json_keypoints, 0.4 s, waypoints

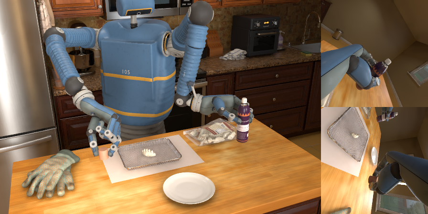R 825 289 131, 66 27 -70, -38 93 1, 15, tips 29 46 197, 31 104 200, 11 72 102, -19 69 90. L 391 753 170, 54 81 -24, 83 -56 -3, 43, tips 26 -38 198, 37 -106 199, 7 -109 199, -22 -107 193. Camera 1770 990 788, -84 -39 -38, -42 91 -2
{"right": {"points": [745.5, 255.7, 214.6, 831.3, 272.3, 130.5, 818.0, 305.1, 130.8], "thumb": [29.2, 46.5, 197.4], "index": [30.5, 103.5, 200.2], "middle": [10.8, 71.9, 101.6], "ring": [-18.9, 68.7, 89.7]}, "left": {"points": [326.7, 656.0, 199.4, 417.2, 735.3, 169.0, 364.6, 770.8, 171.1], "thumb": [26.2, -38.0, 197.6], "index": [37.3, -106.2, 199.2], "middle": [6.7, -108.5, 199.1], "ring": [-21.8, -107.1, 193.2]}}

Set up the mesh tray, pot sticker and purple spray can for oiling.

{"right": {"points": [775.4, 236.3, 131.8, 861.2, 250.3, 48.5, 855.6, 269.7, 48.4], "thumb": [34.3, 83.4, 184.4], "index": [35.1, 65.0, 185.9], "middle": [10.8, 71.9, 101.5], "ring": [-18.9, 68.8, 89.6]}, "left": {"points": [286.1, 714.1, 158.8, 358.2, 808.3, 128.5, 314.9, 829.6, 130.4], "thumb": [25.1, -76.1, 186.7], "index": [36.8, -85.1, 193.2], "middle": [7.9, -97.3, 195.5], "ring": [-21.8, -101.3, 191.9]}}
